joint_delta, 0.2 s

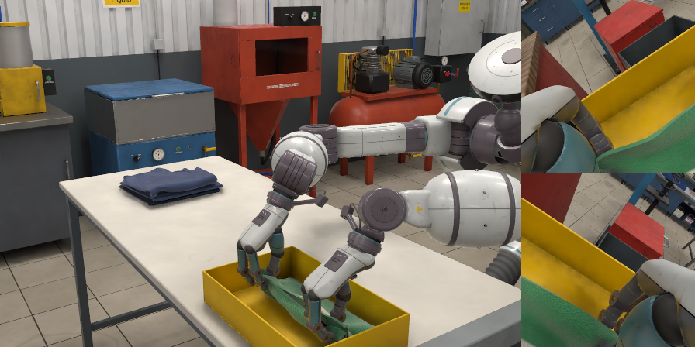R joints 128 24 -84 72 62 -75 52, 979 -53 59, -8 0 -100, 100 -4 -8, 4, tips 23 43 154, 35 67 155, 7 66 155. L joints 134 34 -96 72 75 -63 41, 991 183 57, -7 -1 -100, -100 4 7, 5, tips 22 -43 153, 28 -69 155, 6 -67 154. Torso joints 242. Base. Camera 1635 918 658, -53 -80 -29, -83 56 -1

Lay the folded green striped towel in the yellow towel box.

R499500500501498502501496t502532487i495480491m500488494 L498500502501496501502495t503470488i501520491m501510495 B500500500
